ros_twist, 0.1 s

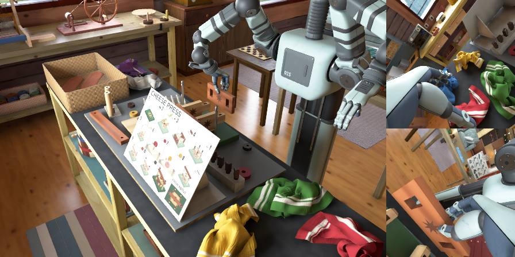R 335 -218 1000, 2 20 -98, -100 6 0, 11, tips 13 27 105, 21 50 106, 5 51 105, -8 36 47. L 358 369 1155, 0 0 -100, -100 0 0, 81, tips 13 10 103, 18 -89 104, 3 -89 105, -11 -90 102. Base. Camera 1167 745 1633, -48 -68 -55, -82 58 0

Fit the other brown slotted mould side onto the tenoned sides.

right_twist: {linear: {x: 0.001, y: -0.001, z: -0.122}, angular: {x: 0.00, y: 0.00, z: 0.00}}
right_gripper: {position: 0.000}
right_thumb: {thumb_x: 0.000, thumb_y: 0.000, thumb_z: 0.000}
right_index: {index_x: 0.000, index_y: 0.000, index_z: 0.000}
right_middle: {middle_x: 0.000, middle_y: 0.000, middle_z: 0.000}
right_ring: {ring_x: 0.000, ring_y: 0.000, ring_z: 0.000}
left_twist: {linear: {x: 0.000, y: 0.000, z: 0.000}, angular: {x: 0.00, y: 0.00, z: 0.00}}
left_gripper: {position: 0.081}
left_thumb: {thumb_x: 0.000, thumb_y: 0.000, thumb_z: 0.000}
left_index: {index_x: 0.000, index_y: 0.000, index_z: 0.000}
left_middle: {middle_x: 0.000, middle_y: 0.000, middle_z: 0.000}
left_ring: {ring_x: 0.000, ring_y: 0.000, ring_z: 0.000}
cmd_vel: {linear: {x: 0.000, y: 0.000}, angular: {z: 0.00}}
